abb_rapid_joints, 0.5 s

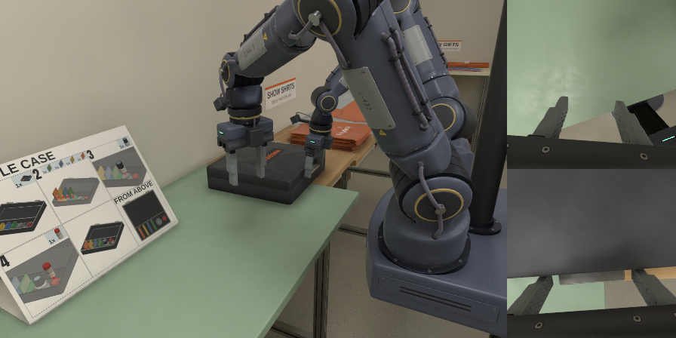R joints 16 29 15 118 -50 35 35, 424 -235 65, 12 1 -99, 2 -100 0, 100. L joints 21 21 40 106 -36 68 7, 417 188 202, 1 0 -100, -46 -89 0, 58. Torso joints 569. Base. Camera 26 827 514, 47 -80 -37, -87 -49 -4
T_ROB_R: MoveAbsJ [16.2,29.5,14.8,117.5,-49.8,35.4,35.3], vmax, fine, tool0;
T_ROB_R: g_MoveTo 99.7;
T_ROB_L: MoveAbsJ [21.3,21.1,40.1,106.5,-35.7,67.7,7.0], vmax, fine, tool0;
T_ROB_L: g_MoveTo 58.2;
Set_torso [569.3];
Set_base [0.0,0.0,0.0];

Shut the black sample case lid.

T_ROB_R: MoveAbsJ [16.9,25.1,17.4,117.8,-45.3,39.2,31.9], vmax, fine, tool0;
T_ROB_L: MoveAbsJ [21.3,21.0,40.1,106.5,-35.7,67.6,7.0], vmax, fine, tool0;
Set_base [0.0,0.1,0.0];
